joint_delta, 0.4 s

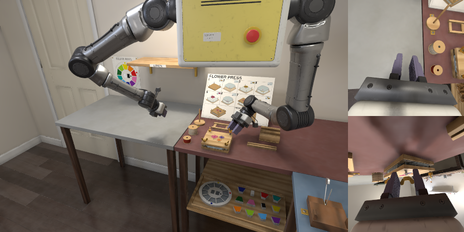R joints -1 7 -21 86 47 -94 -106, 293 -63 63, -39 55 -74, -82 -57 0, 33. L joints -5 68 -59 116 -31 -31 -92, 297 328 141, 67 -23 -71, -33 -94 0, 20. Torso joints 662. Base. Camera -744 14 633, 88 21 -43, 21 -98 -5

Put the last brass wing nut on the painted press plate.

R503498498484499511491492 L499500501500498501502500 B500500500
